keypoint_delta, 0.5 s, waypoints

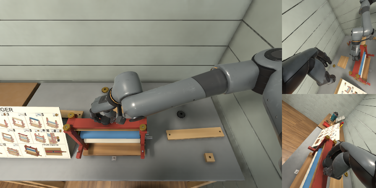R -140 477 262, 1 100 0, -98 1 18, 30, tips 16 24 123, 26 71 124, 6 70 124, -13 42 57. L -351 162 248, 0 100 1, -57 1 -82, 37, tips 17 -20 124, 26 -74 125, 6 -74 125, -13 -40 67. Base. Head 0 50. Camera 771, 0 77 64, 100 0 0

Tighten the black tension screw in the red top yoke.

R497499498464501479533500525t503523494i499488497m500490497r500502499 L499500499498500498503500505t501500500i500500500m500500500r500500500
